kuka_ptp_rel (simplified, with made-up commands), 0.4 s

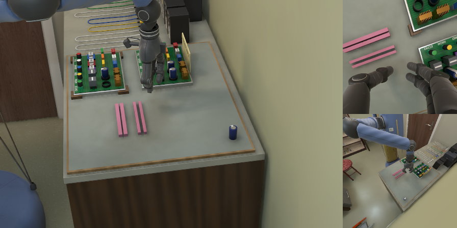R joints 110 31 -116 100 -70 15 83, 792 -144 95, 0 4 -100, 26 97 4, 32, tips 0 -28 176, 15 27 178, -15 26 178. Torso joints 607. Base. Camera 877 -1715 1112, -1 81 -59, 100 0 -3

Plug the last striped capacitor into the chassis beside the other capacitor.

PTP_REL {A1 -1.53, A2 0.24, A3 -1.50, A4 -13.20, A5 -0.79, A6 2.12, A7 4.39}
GRIP(32.1)
SET_torso({t1 0.9})
